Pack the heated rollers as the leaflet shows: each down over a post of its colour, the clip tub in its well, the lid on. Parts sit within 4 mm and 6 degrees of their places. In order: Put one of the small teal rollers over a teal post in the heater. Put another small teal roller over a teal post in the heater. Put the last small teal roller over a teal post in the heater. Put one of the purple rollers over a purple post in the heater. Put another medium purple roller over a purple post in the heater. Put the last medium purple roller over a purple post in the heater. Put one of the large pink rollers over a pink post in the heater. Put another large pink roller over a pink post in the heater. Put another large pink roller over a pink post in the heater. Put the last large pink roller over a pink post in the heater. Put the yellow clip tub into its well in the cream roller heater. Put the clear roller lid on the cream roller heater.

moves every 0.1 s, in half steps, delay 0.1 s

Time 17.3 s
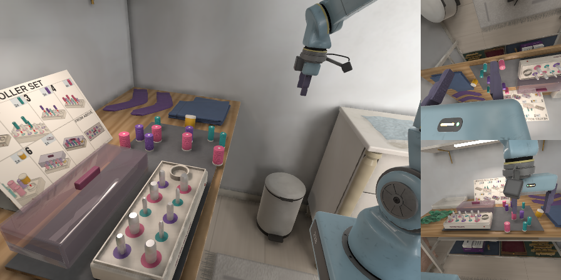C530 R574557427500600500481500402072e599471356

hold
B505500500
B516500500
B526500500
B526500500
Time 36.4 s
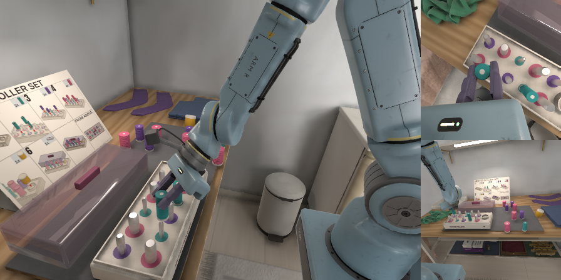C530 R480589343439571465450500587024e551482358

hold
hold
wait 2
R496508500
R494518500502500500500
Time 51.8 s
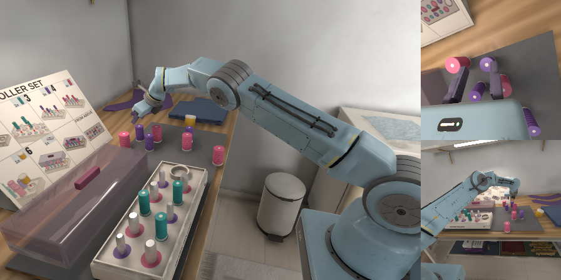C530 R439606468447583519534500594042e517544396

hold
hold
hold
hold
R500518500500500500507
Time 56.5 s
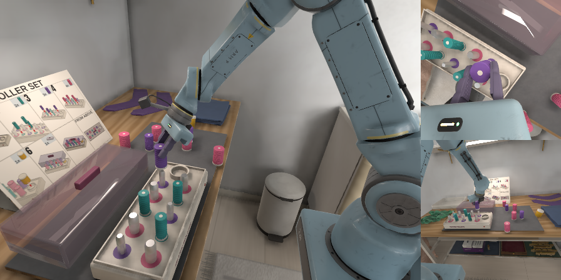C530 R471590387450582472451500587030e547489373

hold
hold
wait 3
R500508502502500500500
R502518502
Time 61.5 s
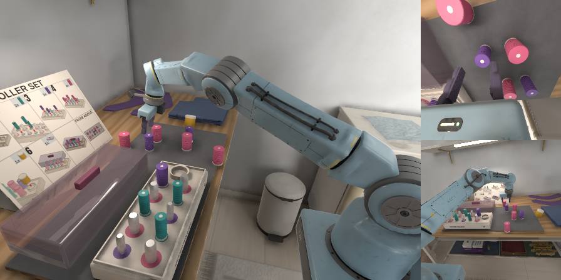C530 R452606452483598503518500598049e514541390

R500536502
R502546500
R500540498
R498532496
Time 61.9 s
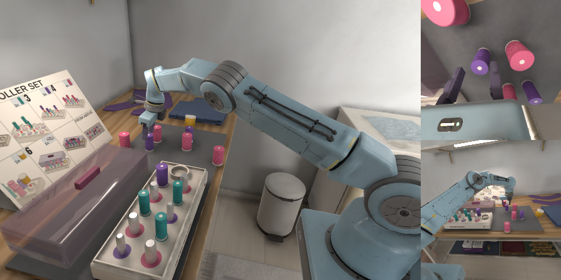C530 R452613453483598503518500598049e513544391

R500522496
R500512496
hold
hold
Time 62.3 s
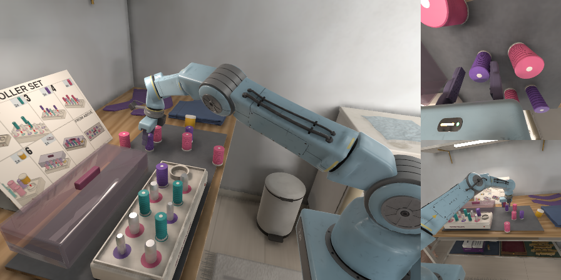C530 R452618452483598503518500598049e512546390

hold
R500500500500500500460
R500500502500500500460
R500500500500500500460
R502500500500500500460
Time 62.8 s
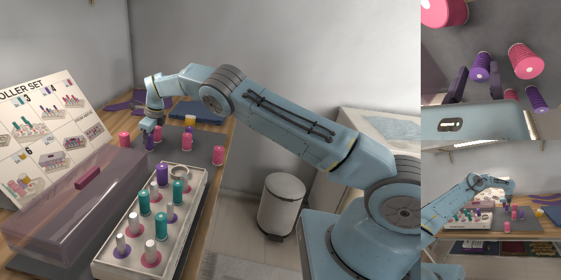C530 R452618452483598503518500598036e512546390

R500500500500500500469
hold
hold
hold
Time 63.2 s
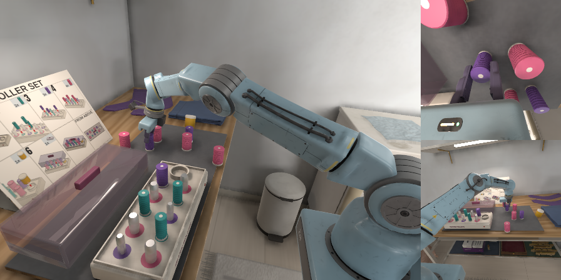C530 R452618452483598503518500598031e512546390

R500472500
R500444500
R502422498
R502418494
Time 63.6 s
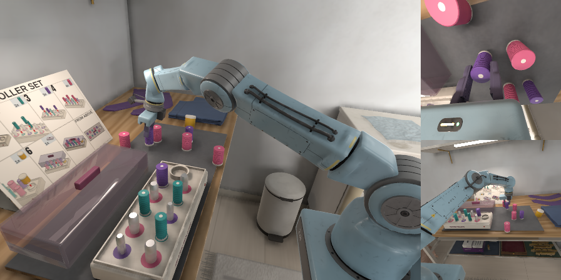C530 R452610452483598503518500598031e513543390

R503418474500496500500
R503428450500492500500
R504452424500488500500
R507474408500484498500
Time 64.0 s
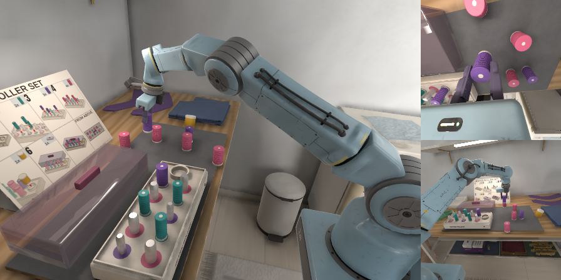C530 R452593444482598503514500599031e515530384

R509486395500482498500
R509490395498482500500
R509492395498482500500e521438439
R509490395500482498500
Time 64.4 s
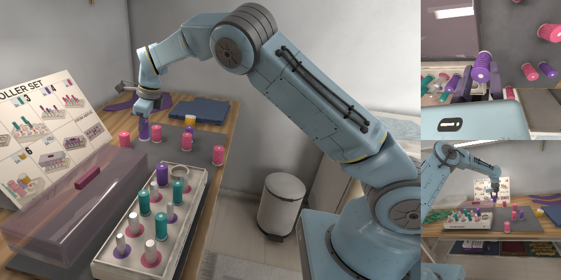C530 R454590422482598500501500600031e517514368

R509490395500482498500
R509492393500482500500
R509490393500482500500
R509490395500482500500
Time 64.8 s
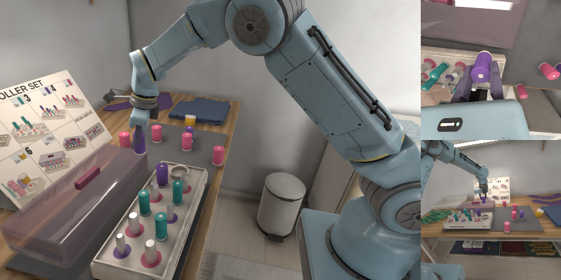C530 R456588399482598498487500599031e522503354

R509492397500482500500
R509490395498482498500
R509490393498482498500
R509490395500482500500
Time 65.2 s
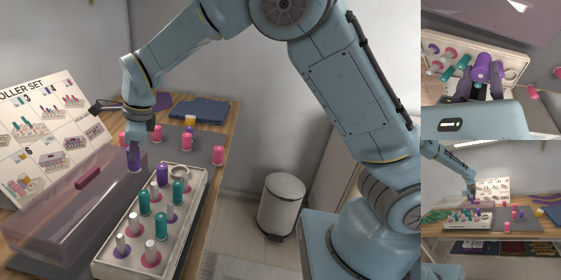C530 R458586379483598496475500597031e527496342

R509492397500482500500
R509492395500484500500
R509492395500484500500
R509492399500482500500
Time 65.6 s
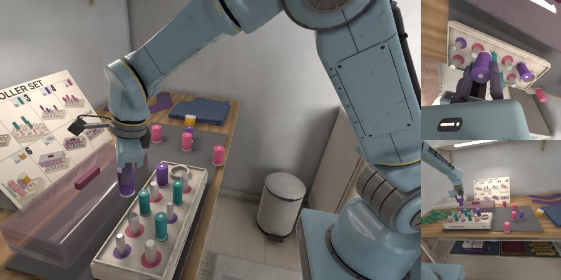C530 R460584353484598494461500592031e533491332

R508508414500484498500
R505524432500488498500
R502532460498494500500
R501528486
